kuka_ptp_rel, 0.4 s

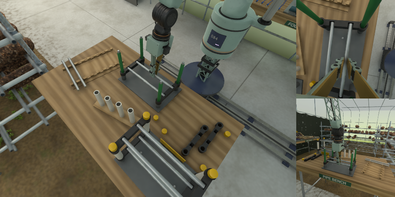R joints 7 42 114 3 16 -99, 770 -85 83, 14 0 -99, -99 1 -14, 14. Torso joints 150. Camera 1248 312 777, -39 -36 -85, -69 72 1

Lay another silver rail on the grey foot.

GRIP(33.5)
